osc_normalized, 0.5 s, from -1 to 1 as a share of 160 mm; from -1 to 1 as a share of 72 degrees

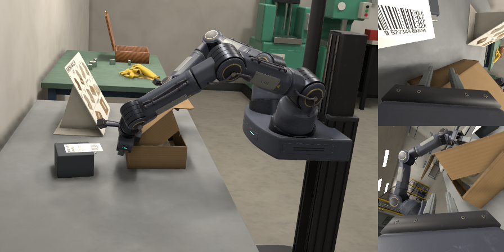R 437 -107 944, -8 99 -11, 60 -3 -80, 24. L 654 158 858, 14 -70 -70, -11 -71 70, 40. Base. Camera 661 1673 1392, -14 -95 -28, -99 13 8

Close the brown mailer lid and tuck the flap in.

[0.186, -0.195, 0.548, -0.462, -0.315, 0.191, 0.56, 0.000, 0.000, 0.000, 0.000, 0.000, 0.000, 0.28, 0.000, 0.000, 0.000]
